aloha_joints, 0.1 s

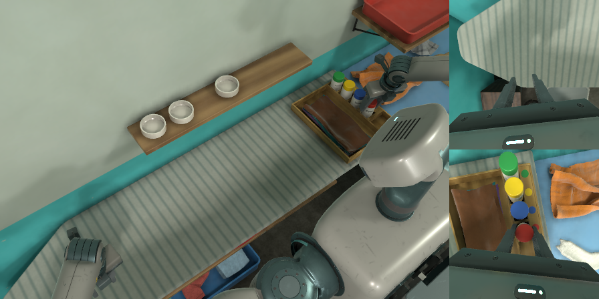R joints 63 88 -93 111 64 -53 54, 455 -592 62, 24 -9 -97, -37 -93 0, 41. L joints 99 86 -118 124 -105 70 -133, 428 490 132, 11 1 -99, 11 -99 0, 45. Torso joints 760. Base. Camera -56 485 1312, 44 -36 -82, -61 -79 2
[1.732, 1.506, -2.064, 2.162, -1.832, 1.214, -2.327, 0.35, 1.098, 1.543, -1.616, 1.934, 1.122, -0.924, 0.948, 0.32, 0.760, 0.000, 0.000, 0.000]

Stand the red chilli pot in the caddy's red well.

[1.732, 1.506, -2.064, 2.162, -1.832, 1.214, -2.327, 0.35, 1.090, 1.538, -1.620, 1.925, 1.115, -0.912, 0.950, 0.29, 0.760, 0.000, 0.000, 0.000]
